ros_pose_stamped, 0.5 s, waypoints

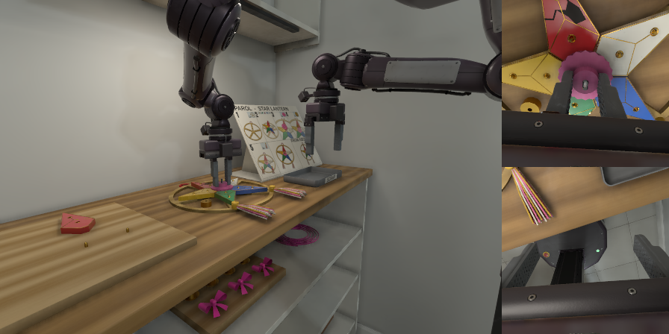R 351 -135 994, 0 0 -100, 0 -100 0, 110. L 534 87 900, 0 0 -100, -9 -100 0, 28. Base. Camera -99 456 1085, 79 -59 -19, -60 -80 -1
right_pose: {position: {x: 0.3508, y: -0.1351, z: 0.9939}, orientation: {x: -1.000, y: 0.000, z: 0.001, w: 0.000}}
right_gripper: {position: 0.1100}
left_pose: {position: {x: 0.5340, y: 0.0871, z: 0.8997}, orientation: {x: -0.999, y: 0.047, z: 0.001, w: 0.001}}
left_gripper: {position: 0.0277}
base: {forward: 0.0000, left: 0.0000, turn_left: 0.000}

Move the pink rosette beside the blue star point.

right_pose: {position: {x: 0.3505, y: -0.1351, z: 0.9939}, orientation: {x: -1.000, y: 0.000, z: 0.000, w: 0.000}}
left_pose: {position: {x: 0.5321, y: 0.0872, z: 0.9330}, orientation: {x: -0.999, y: 0.047, z: 0.000, w: 0.001}}
left_gripper: {position: 0.0001}
